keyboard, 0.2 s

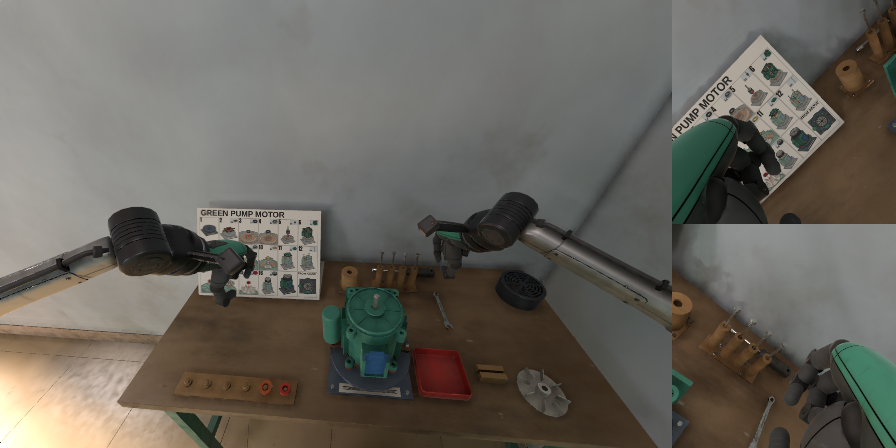R 231 390 395, 0 100 -1, 4 1 100, 10, tips 18 29 107, 18 65 108, 6 43 74, -10 40 66, -21 39 60. L -186 374 325, 1 100 1, -26 1 -97, 21, tips 17 -22 106, 17 -72 107, 7 -43 74, -10 -40 66, -21 -39 60. Base. Camera 691, 0 57 82, 100 0 0

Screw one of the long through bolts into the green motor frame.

R> a17 f6 w43 e2
